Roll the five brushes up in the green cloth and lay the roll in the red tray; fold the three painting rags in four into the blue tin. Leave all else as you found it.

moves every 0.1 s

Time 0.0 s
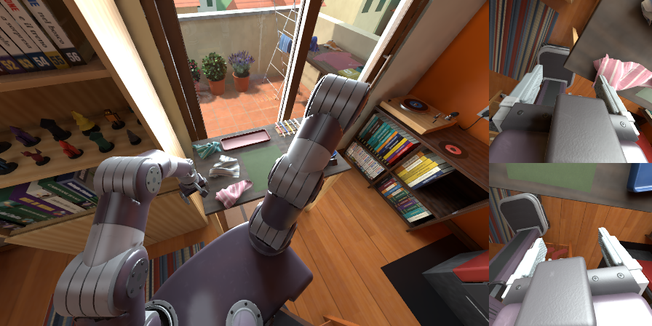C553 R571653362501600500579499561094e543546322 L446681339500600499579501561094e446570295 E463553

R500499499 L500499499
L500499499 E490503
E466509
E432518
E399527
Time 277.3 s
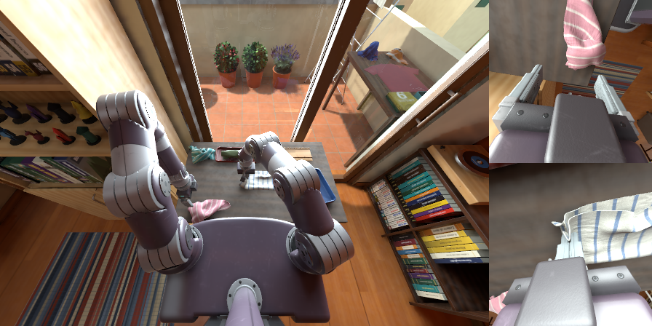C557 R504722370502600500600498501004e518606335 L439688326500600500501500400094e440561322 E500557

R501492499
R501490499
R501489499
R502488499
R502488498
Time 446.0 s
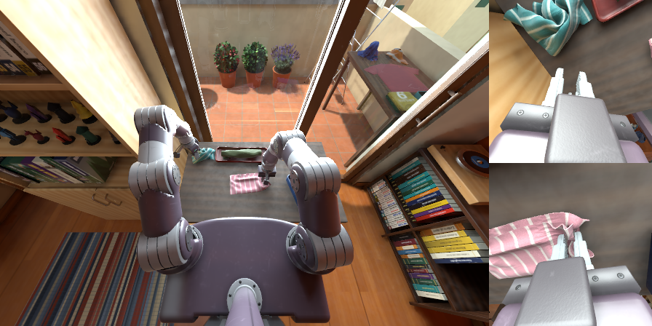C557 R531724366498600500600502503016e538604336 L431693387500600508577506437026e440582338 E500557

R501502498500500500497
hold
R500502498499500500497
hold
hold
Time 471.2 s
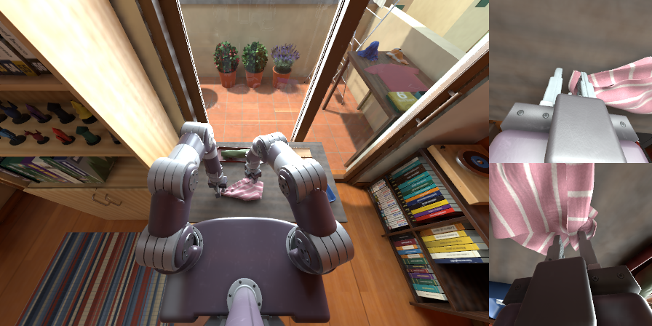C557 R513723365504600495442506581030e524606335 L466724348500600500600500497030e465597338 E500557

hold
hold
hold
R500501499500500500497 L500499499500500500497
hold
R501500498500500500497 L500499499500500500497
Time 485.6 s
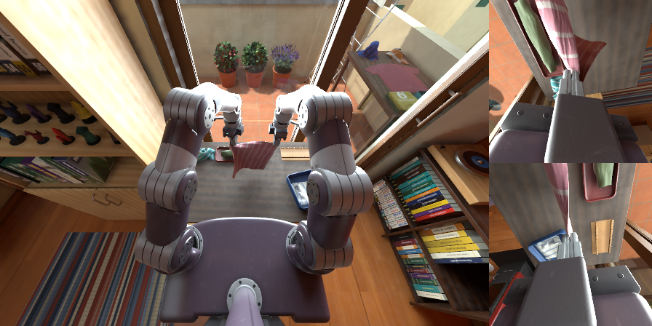C557 R539657381500600500500500600002e544562323 L488657381500600500459500409002e472561324 E500557

hold
hold
hold
hold
hold
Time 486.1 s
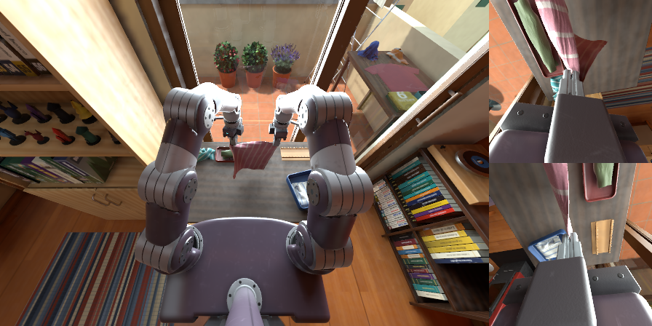C557 R539657381500600500500500600002e544562323 L488657381500600500459500409002e472561324 E500557

hold
hold
R500498499 L498501499500503500500
R501497499 L498503499500505500500
R502496499 L497504500500506500500
R502496499 L497503500501506500500
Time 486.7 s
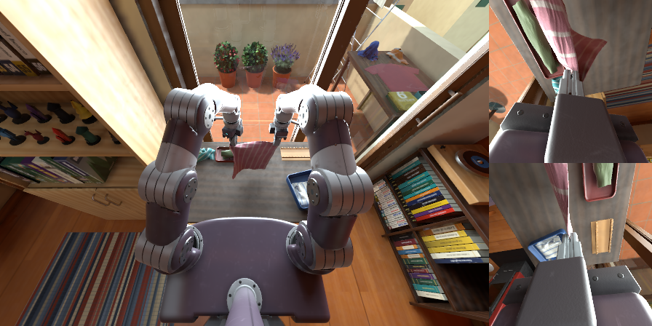C557 R540657381500600500500500600002e544562323 L487658381500600500454500411002e472562325 E500557

R501496499 L497503500501506500500
R501496499 L497503499500506500500
R502496499 L497504499500506500500
R502496499 L497504499500506501500
R502497499 L497502499500504501500
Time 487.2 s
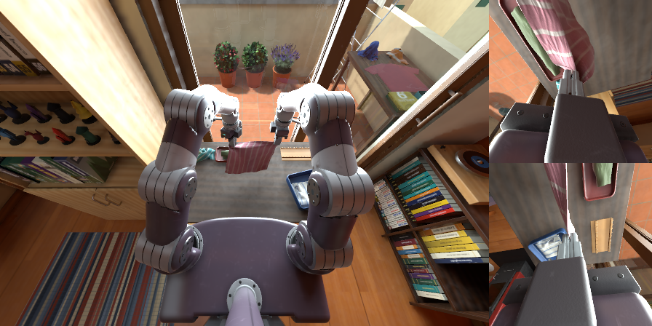C557 R540655381500600500500500600002e545561323 L487660381500600500445500417002e471563326 E500557

hold
hold
hold
hold
hold
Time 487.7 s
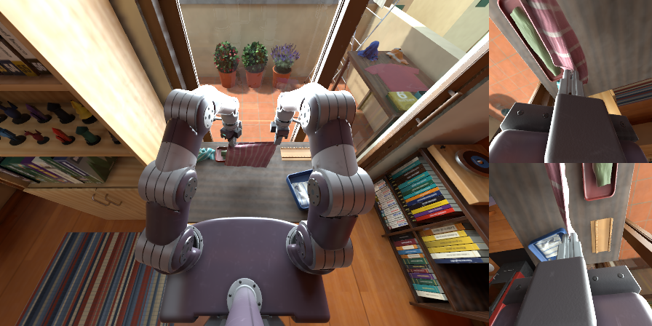C557 R540655381499600500500500600002e545561323 L486660381500600500443500418002e471563326 E500557

hold
hold
hold
hold
hold
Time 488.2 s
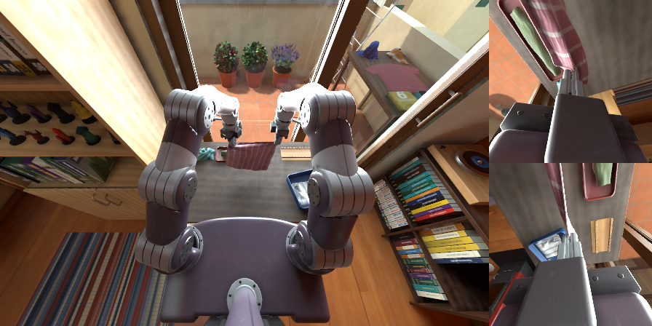C557 R540655381499600500500500600002e545561323 L486660381500600500443500418002e471563326 E500557

hold
hold
hold
hold
hold
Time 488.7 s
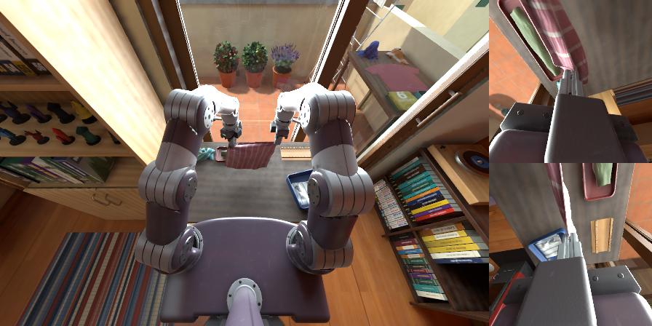C557 R540655381499600500500500600002e545561323 L486660381500600500443500418002e471563326 E500557

hold
hold
hold
hold
hold
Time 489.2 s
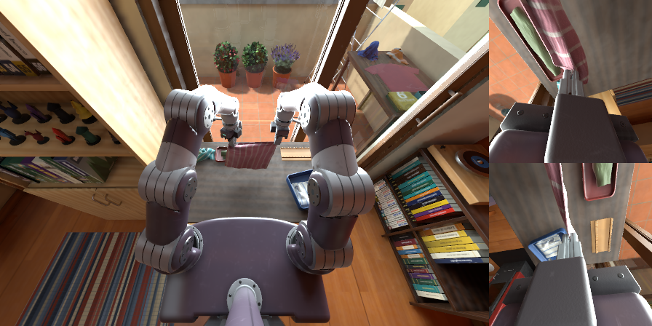C557 R540655381499600500500500600002e545561323 L486660381500600500443500418002e471563326 E500557

hold
hold
hold
hold
hold
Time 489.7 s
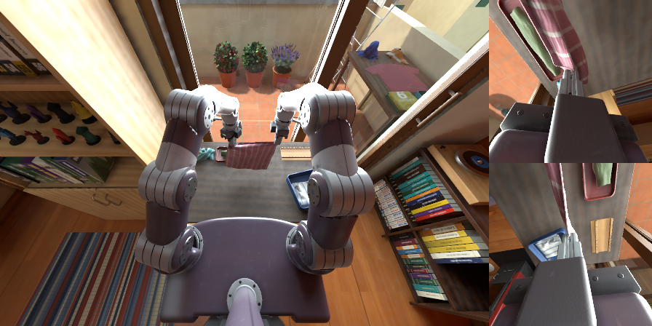C557 R540655381499600500500500600002e545561323 L486660381500600500443500418002e471563326 E500557

hold
hold
hold
hold
hold
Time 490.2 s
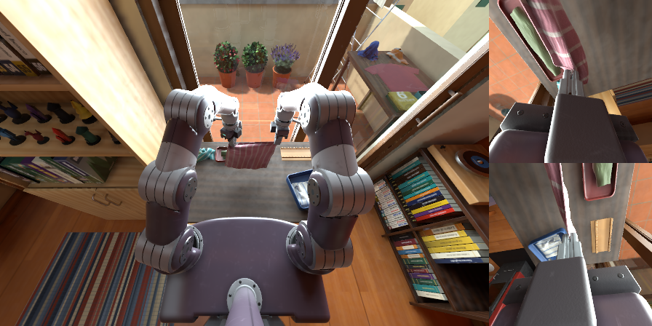C557 R540655381499600500500500600002e545561323 L486660381500600500443500418002e471563326 E500557

hold
hold
hold
hold
hold
